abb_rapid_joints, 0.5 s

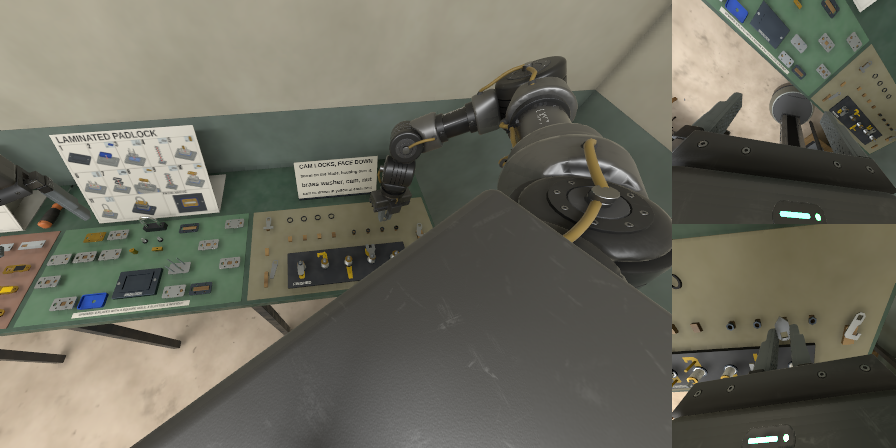R joints 76 64 -113 109 -57 -18 -28, 380 -434 77, 0 0 -100, -35 -94 0, 17. L joints 124 25 -121 96 -72 29 158, 549 228 406, 0 0 -100, 0 -100 0, 110. Torso joints 916. Head -36 58. Camera 107 -41 745, 43 -31 -85, -58 -81 0
T_ROB_R: MoveAbsJ [75.6,63.7,-113.3,109.3,-57.1,-17.6,-27.8], vmax, fine, tool0;
T_ROB_R: g_MoveTo 17.1;
T_ROB_L: MoveAbsJ [123.8,24.7,-120.8,96.1,-71.6,28.7,157.7], vmax, fine, tool0;
T_ROB_L: g_MoveTo 110.0;
Set_torso [916.3];
Set_head [-35.7,57.7];

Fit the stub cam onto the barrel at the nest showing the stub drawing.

T_ROB_R: MoveAbsJ [70.8,66.9,-112.2,121.3,-57.9,-26.2,40.4], vmax, fine, tool0;
T_ROB_R: g_MoveTo 9.1;
T_ROB_L: MoveAbsJ [123.9,24.7,-120.8,96.1,-71.6,28.7,157.7], vmax, fine, tool0;
Set_head [-35.6,57.7];
